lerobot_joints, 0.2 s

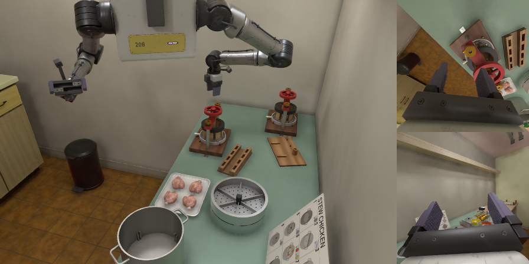R joints -59 10 25 139 -8 44 35, 199 -324 1330, 82 28 49, 28 -96 9, 94. L joints -12 61 -125 131 -42 -83 -137, -191 282 1085, 0 1 -100, 97 25 0, 60. Torso joints 740. Base. Camera 1226 -27 1757, -83 13 -54, 16 99 0
{"right_j1.pos": -58.9, "right_j2.pos": 10.0, "right_j3.pos": 25.2, "right_j4.pos": 139.2, "right_j5.pos": -8.4, "right_j6.pos": 43.7, "right_j7.pos": 35.3, "right_grip.pos": 100, "left_j1.pos": -12.1, "left_j2.pos": 61.5, "left_j3.pos": -125.1, "left_j4.pos": 130.8, "left_j5.pos": -42.1, "left_j6.pos": -82.5, "left_j7.pos": -136.9, "left_grip.pos": 63, "t1.pos": 739.7, "forward.pos": 0.0, "left.pos": 0.0, "turn_left.pos": 0.0}

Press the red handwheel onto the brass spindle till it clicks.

{"done": true}
